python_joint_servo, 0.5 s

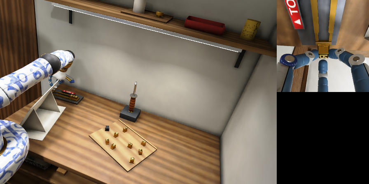R joints -7 77 48 48 -24 64 -140, 601 352 74, -15 38 -91, -97 9 20, 15, tips 0 -16 147, 16 10 147, -10 6 145. Torso joints 553. Base. Camera -107 -688 801, 75 43 -50, 57 -80 17
arm.servo_j([-0.117, 1.338, 0.831, 0.832, -0.421, 1.119, -2.445])
arm.gripper.move(0.015)
arm.move_thumb(0.000, -0.016, 0.147)
arm.move_index(0.016, 0.010, 0.147)
arm.move_middle(-0.010, 0.006, 0.145)
torso.move(0.553)
base.move(0.000, 0.000, 0.000)

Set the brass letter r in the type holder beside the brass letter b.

arm.servo_j([-0.054, 1.305, 0.829, 0.999, -0.446, 0.940, -2.452])
arm.gripper.move(0.001)
arm.move_thumb(0.000, -0.013, 0.146)
arm.move_index(0.012, 0.004, 0.145)
